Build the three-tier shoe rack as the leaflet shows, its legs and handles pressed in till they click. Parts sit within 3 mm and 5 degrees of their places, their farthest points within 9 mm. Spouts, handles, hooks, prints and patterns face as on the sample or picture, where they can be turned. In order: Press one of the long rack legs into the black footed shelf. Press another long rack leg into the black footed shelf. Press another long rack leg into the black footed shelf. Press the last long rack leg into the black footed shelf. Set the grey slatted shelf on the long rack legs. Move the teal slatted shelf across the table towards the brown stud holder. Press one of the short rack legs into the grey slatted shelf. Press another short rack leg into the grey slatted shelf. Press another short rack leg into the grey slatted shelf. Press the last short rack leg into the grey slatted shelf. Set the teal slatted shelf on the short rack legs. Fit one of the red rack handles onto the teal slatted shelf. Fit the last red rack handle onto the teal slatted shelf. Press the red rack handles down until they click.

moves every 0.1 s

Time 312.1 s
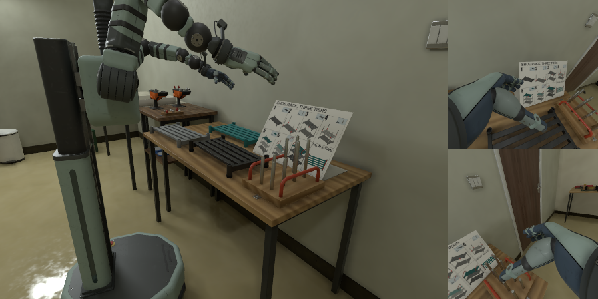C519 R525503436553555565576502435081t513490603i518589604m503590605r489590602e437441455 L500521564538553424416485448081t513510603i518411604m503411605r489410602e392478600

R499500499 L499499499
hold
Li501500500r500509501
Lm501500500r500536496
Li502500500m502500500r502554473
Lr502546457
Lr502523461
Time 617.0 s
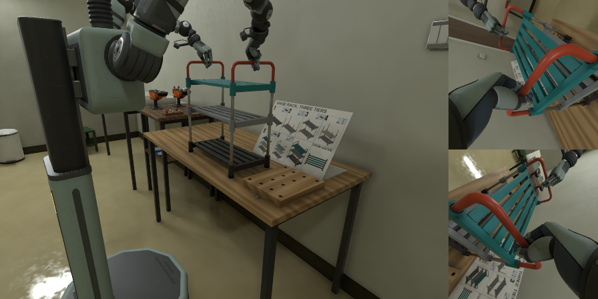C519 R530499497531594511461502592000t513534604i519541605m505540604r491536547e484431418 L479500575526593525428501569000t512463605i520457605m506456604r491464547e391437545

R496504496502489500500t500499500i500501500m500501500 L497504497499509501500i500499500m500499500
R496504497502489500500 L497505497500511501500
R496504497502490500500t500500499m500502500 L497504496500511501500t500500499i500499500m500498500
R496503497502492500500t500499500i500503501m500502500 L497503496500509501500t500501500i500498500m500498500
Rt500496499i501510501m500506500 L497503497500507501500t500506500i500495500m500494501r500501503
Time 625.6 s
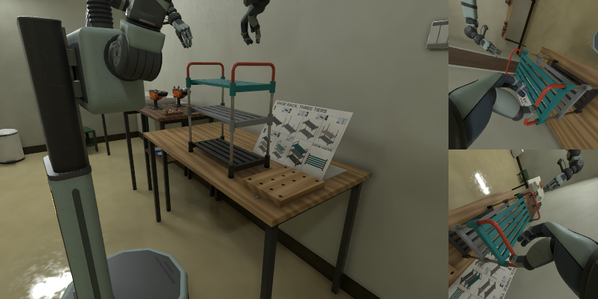C519 R525477480529594519445500584028t512519604i520560605m506560605r492533556e473426412 L455477568529594519445500583028t512481604i520440605m505441605r492467556e371432540

hold
hold
R498500498
R498500497
L499499499
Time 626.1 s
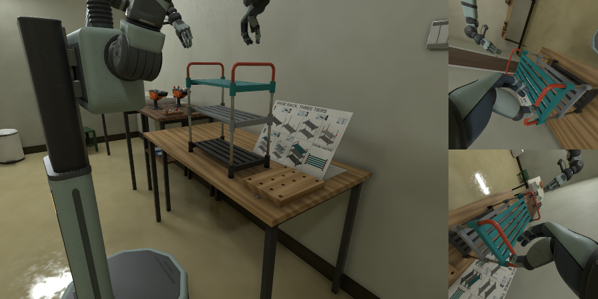C519 R524477480529594519445500584028t512519604i520560605m506560605r492533556e473426412 L455477568529594519445500583028t512481604i520440605m505441605r492467556e372432540

hold
hold
hold
R499499499
hold
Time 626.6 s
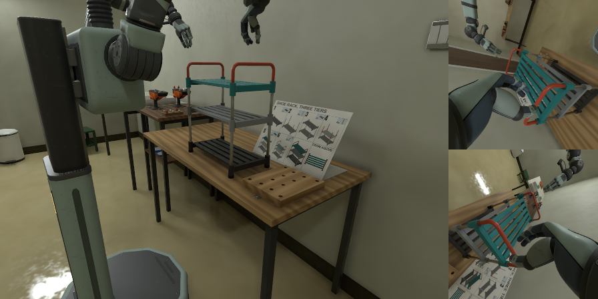C519 R524477480528594519445500584028t512519604i520560605m506560605r492533556e473426412 L455477568529594519445500583028t512481604i520440605m505441605r492467556e372432540

hold
hold
hold
hold
hold
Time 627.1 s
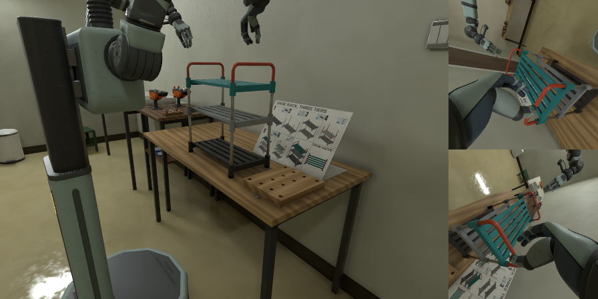C519 R524477480528594519445500584028t512519604i520560605m506560605r492533556e473426412 L455477568529594519445500583028t512481604i520440605m505441605r492467556e372432540

done
